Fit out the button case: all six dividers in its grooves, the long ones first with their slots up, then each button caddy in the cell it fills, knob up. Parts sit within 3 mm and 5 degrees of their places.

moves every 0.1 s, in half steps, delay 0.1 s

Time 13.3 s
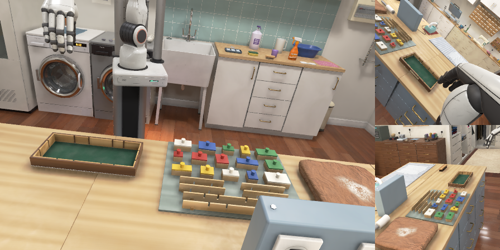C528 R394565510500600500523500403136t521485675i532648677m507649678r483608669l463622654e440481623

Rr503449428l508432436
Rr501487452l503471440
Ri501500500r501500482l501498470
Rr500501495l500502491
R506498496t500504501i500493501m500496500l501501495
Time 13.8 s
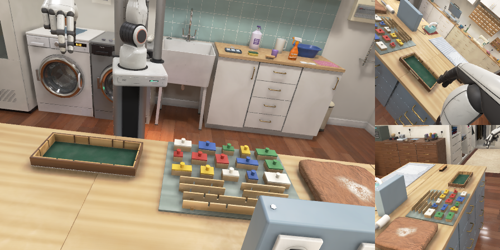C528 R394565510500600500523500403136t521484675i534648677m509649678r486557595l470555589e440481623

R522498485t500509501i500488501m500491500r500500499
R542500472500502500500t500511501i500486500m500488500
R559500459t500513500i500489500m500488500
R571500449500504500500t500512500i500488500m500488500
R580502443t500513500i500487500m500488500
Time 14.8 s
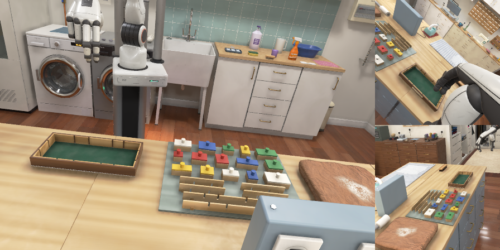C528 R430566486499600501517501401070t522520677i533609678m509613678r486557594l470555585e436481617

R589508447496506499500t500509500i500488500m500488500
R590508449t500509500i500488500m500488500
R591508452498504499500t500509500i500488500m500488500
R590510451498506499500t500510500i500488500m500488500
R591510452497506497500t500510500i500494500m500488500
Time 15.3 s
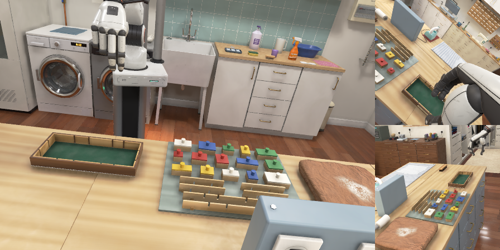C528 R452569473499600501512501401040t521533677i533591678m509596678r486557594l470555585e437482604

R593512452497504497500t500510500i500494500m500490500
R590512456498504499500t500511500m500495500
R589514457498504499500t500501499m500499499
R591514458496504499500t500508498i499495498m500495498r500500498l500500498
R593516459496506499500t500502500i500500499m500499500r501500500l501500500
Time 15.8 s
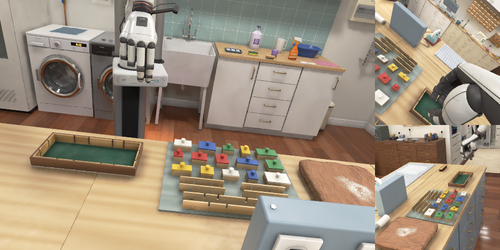C528 R480573459499600501507501400017t522545676i533583678m509584677r486557593l470555584e445487589

R592516461498506499500i500501500r500500501l500500501
R592516463498504499500t500501501r500500501l500500501
R592516463496504499500t500505499i500497500m500497499r499500499l500500499
R591516464496506499500t499500500i500501500m501500500r500500499l501500499
R589518466t499500500i500501500r500500501l501500500
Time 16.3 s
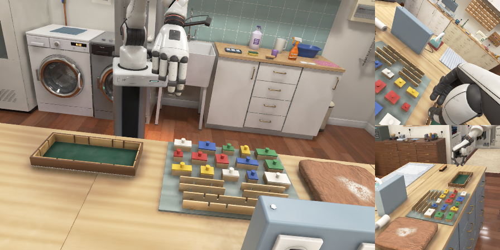C528 R506578449499600500502500400010t522551676i533582678m509582677r486557593l470555584e457496574

R583518470499504497500m500502501r500500501
R574516476
R561512479498502499500
R546508484
R531506490
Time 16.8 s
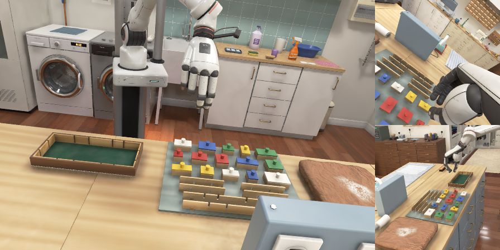C528 R525582442499600501499501400013t521549676i533584678m509584678r486557594l470555585e469508564

R514502496
hold
hold
hold
hold
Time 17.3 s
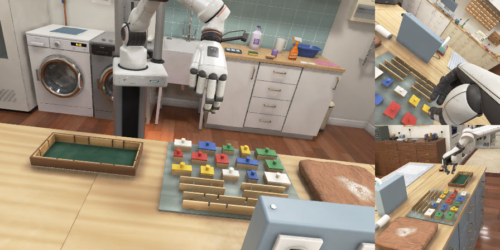C528 R528583441500600500499500400013t521549676i533584678m509584678r486557594l470555585e470509563

hold
R495496502
hold
R495496502
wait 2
B501500500
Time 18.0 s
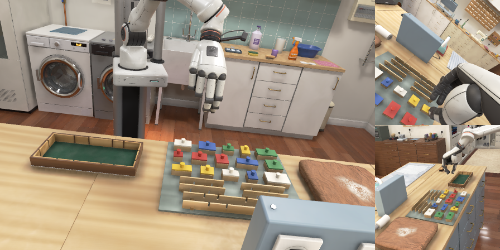C528 R528583441500600500499500400013t521549676i533584678m509584678r486557594l470555585e470509563

B509502500
B521504500
B534506499
B544508499
B553510499
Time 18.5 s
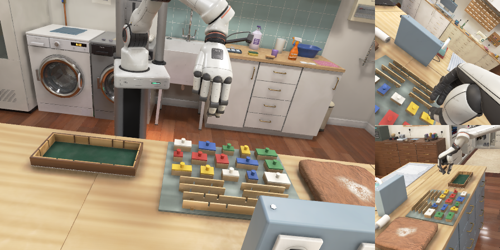C528 R533583429500600500499500400013t521549676i533584678m509584678r486557594l470555585e475509550

B559511499
B561511499
B560511499
B556510500
B549509500
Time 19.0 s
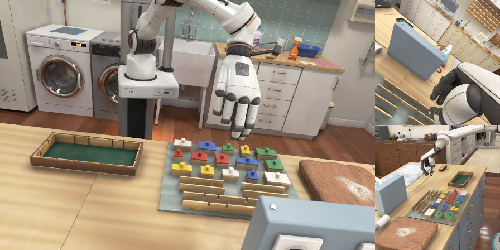C528 R547583396500600500499500400013t521549676i533584678m509584678r486557594l470555585e488509520

B541508499
B530506499
B518503500
hold
hold
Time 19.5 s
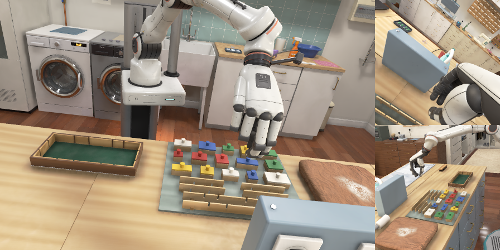C528 R551583385500600500499500400013t521549676i533584678m509584678r486557594l470555585e494509508

hold
hold
hold
hold
hold
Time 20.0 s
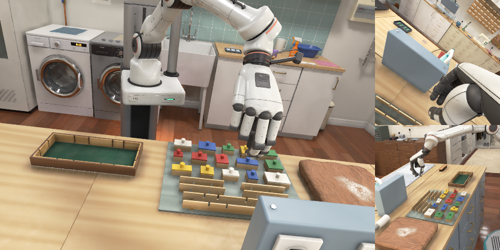C528 R551583385500600500499500400013t521549676i533584678m509584678r486557594l470555585e494509507

R497516501
R499538502
R501560503
R501570503
R502582501499500497500
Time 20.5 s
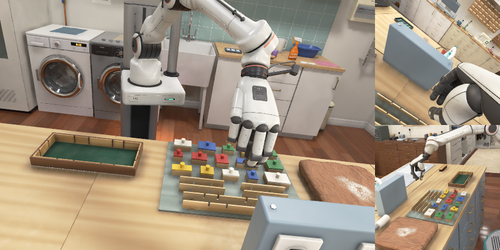C528 R552597385500600500499500400013t521549676i533584678m509584678r486557594l470555585e495511506

R502588501
R501588503499502497500
R501580503
R501572503
R499562502
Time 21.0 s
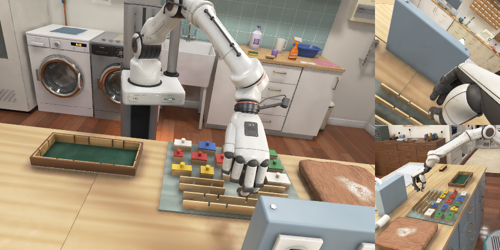C528 R553618385501600500498500400013t521549676i533584678m509584678r486557594l470555585e498517502

R499546502
R497532503
R497516501
R497504501498500499500
hold
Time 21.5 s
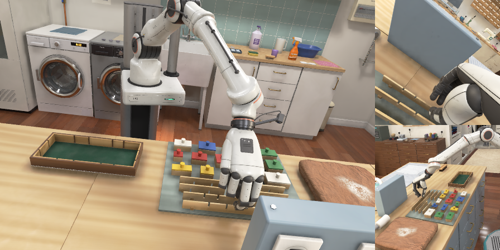C528 R553626385501600500498500400013t521549676i533584678m509584678r486557594l470555585e499520500

hold
R497506501
R496514501
R496520501
R496520501
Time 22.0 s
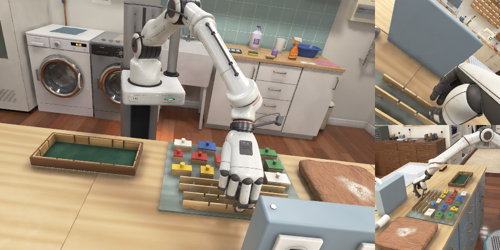C528 R553630385501600499498499400013t521549676i533584678m509584678r486557594l470555585e499521499

R497520501
R497516501
hold
hold
hold
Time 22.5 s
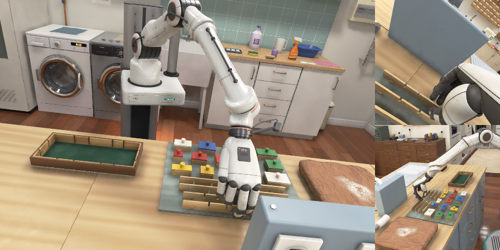C528 R553633385501600499498499400013t521549676i533584678m509584678r486557594l470555585e500523498

hold
Rt500502500i500498500m500497500
Rt500504500i500496500m500495500
Rt500504500m500494499
Rt500504500i500496500m500494499
Rt500504500i500496500m500495500
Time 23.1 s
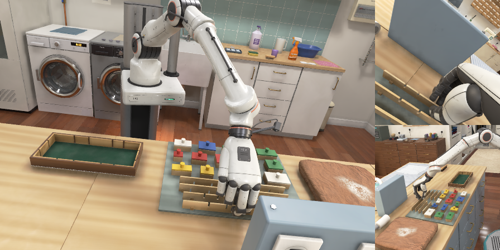C528 R553633385501600499498499400004t521553676i533580678m509578678r486557594l470555585e500523498

Rt500504500i500496500m500496500
Rt500499500i500495500m500501500
Rt501504499i500499500m500498499
Rt502513496i499496498m500494497r500501497l500501497
Rt502522492i498493496m499490495r500500496l501500496
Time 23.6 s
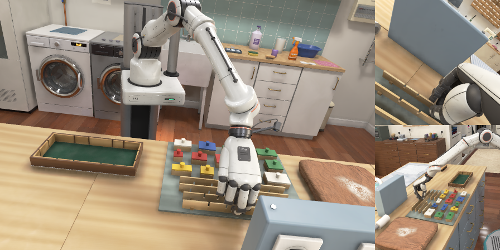C528 R553633385501600499498499400000t521555677i534577678m509576678r486557592l470556583e500523498

R497496501t502523492i498490496m499489495r500500496l501501496
R497480501m499488495r500500496l501501496
R497458503t502521492r500500496l501501496
R487438508m499488494r500501496
R471430515r500501496l500501497
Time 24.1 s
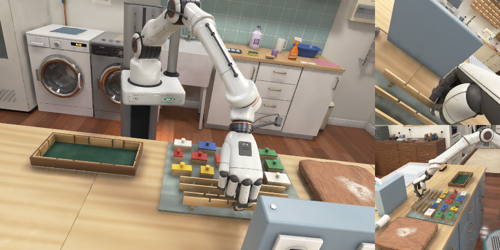C528 R551623386501600499498499400000t521556676i534576678m510576678r486557586l470557577e498519501

R441442528r500501496l500501497
R414468539
R400488547r499501497l500501497
R400496549
R400500549r499502498
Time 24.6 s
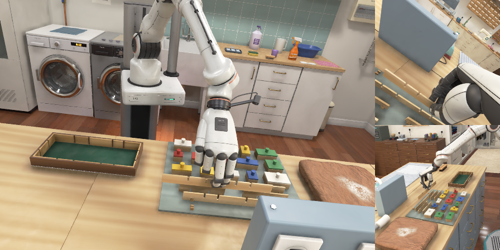C528 R528617397502600498498498400000t521556676i534576678m510576678r486559581l469559573e486502511

R400500547
R399500547
R400500549501500503500r500502499l500501499
R400500549
R402500548
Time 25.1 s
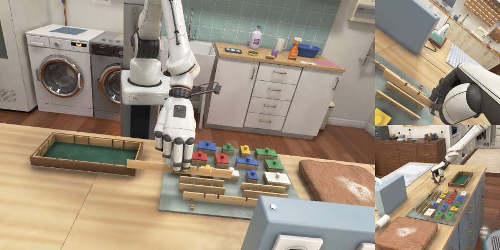C528 R503617408501600498498498400000t521556676i534576678m510576678r486561580l469560572e473492522

R400500547503500503500
R400500549
R402498548
R405500547
R423500538
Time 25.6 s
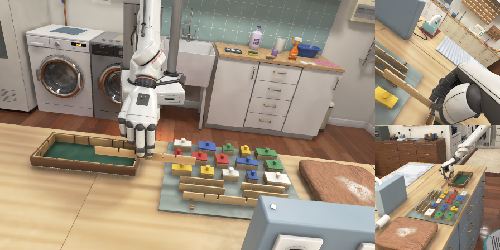C528 R476617420500600499499499400000t521556676i534576678m510576678r486561580l469560572e464487532

R438500531
R446498526501500503500
R447496524
R449498524
R453498524
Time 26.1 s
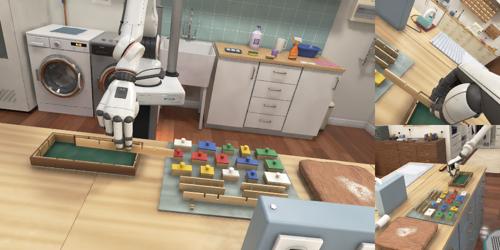C528 R462618427499600499498499400000t521556676i534576678m510576678r486561580l469560572e460485538

R454500522
R454500522
R449500524499500502500
R444502527
R442504531
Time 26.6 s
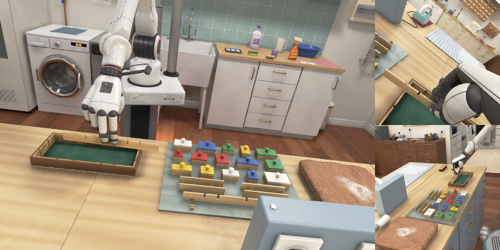C528 R449617433499600499498499400000t521556676i534576678m510576678r486561580l469560572e457484542

R441502530
R440504532
R448508528
R458512521
R476512513
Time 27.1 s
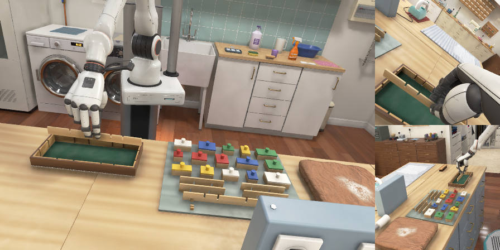C528 R433619440499600498499498400000t521556676i534576678m510576678r486561580l469560572e454483544

R491506507
hold
R499500502501500503500
R500500500
hold
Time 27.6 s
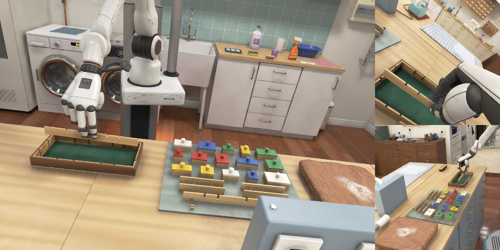C528 R433619440498600499499499400000t521556676i534576678m510576678r486561580l469560572e454483544

hold
R501502503
R503506503500498500500
R504508501
R504510501
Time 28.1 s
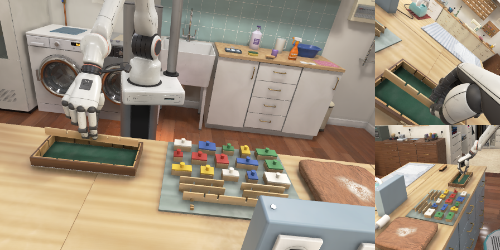C528 R433621441498600499500499400000t521556676i534576678m510576678r486561580l469560572e454484543

R503510503
R503510503498498499500
R503508503
R501508503499500502500t502520493m498488494
R501506498
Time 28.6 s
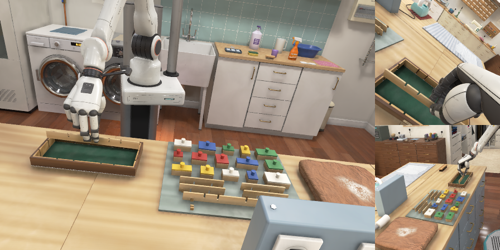C528 R434624441497600498500498400000t521556676i534576678m509576678r486561580l469560572e453484541

R501504496500502500500
R499502497
R499504502
R501504504500498500500
R503504503499498497500
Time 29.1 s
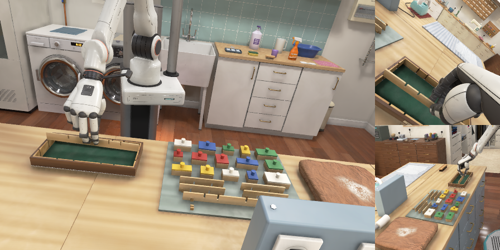C528 R434625441498600498500498400000t521556676i534576678m508575678r486561580l469560572e453485540

R503504499
R500504494501498498500
R501502496499496497500
R502504505492500497500
R500504511490502499500
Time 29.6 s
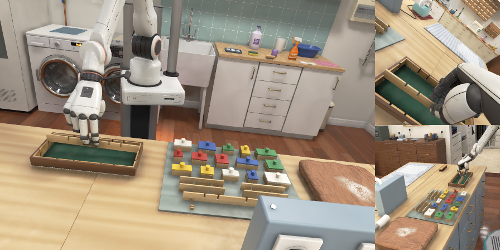C528 R434626440500600496501496400000t521556676i534576678m508575678r486561580l469560572e452485538

R499506508494502500500
R501508504
R499510502
R501510503
R501510503
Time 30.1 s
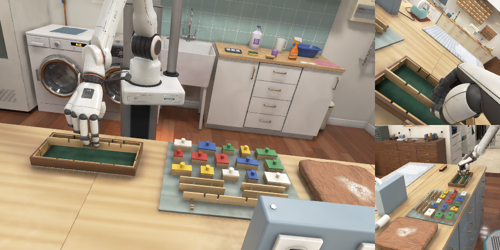C528 R434629440500600493501493400000t521556676i534576678m508575678r486561580l469560572e451486537

R501510503
R501510503
R501508503
R503508503
R503510503
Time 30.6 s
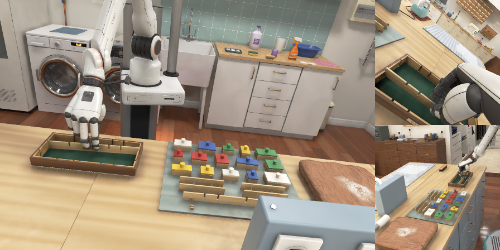C528 R434631440500600493500493400000t521556676i534576678m508575678r486561580l469560572e450486535

R501510503
R501508503
R501504503
hold
hold
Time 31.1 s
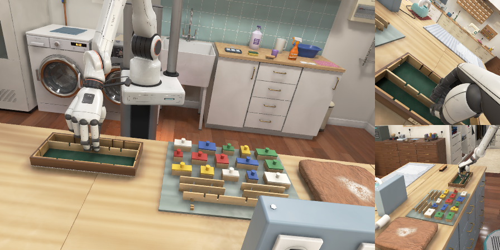C528 R434633440500600493501493400000t521556676i534576678m508575678r486561580l469560572e450487534

R500498500
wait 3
Rt502515495i498493497m500491495
Rt500504499i499498499m500497499
Rt500499500i500501500m500501500
R501500503t500499500i500501500m499501500
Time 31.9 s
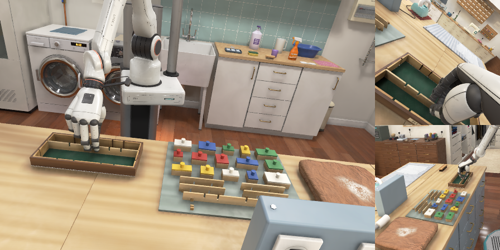C528 R434632440500600493501493400001t521554677i534577678m509576678r486561580l469560572e450487534

Rt500498500i500502500m500502500
Rt500498500i500502500m500502500
Rt500495500i500506500m500507500r500499502l500499502
Rt500496500i500505500r500496505l501498505
Rr500495507l502495506
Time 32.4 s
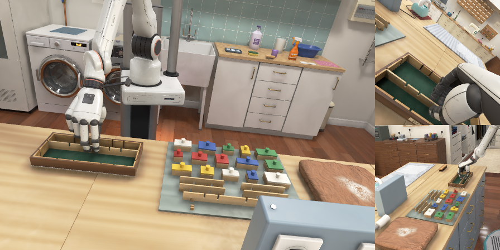C528 R434633440500600493501493400012t521550677i534583678m508583678r486560582l469559574e450487534

Rm500501500r500498508l501499505
R500494500t501500500r500500506l500500505
R499476502r500501505l500500505
R504456499r500500503l501498504
R522444493r500500503l501499503
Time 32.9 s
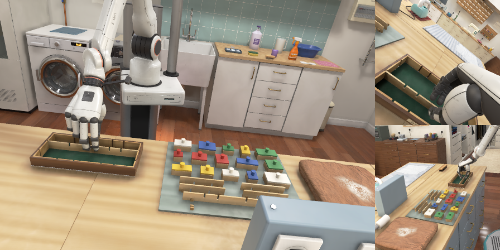C528 R435626440500600493501493400013t521549677i534584678m508584678r486557592l470555583e451485538

R545446482
R570466472
R587488465
R587500465503502499500
R582498467
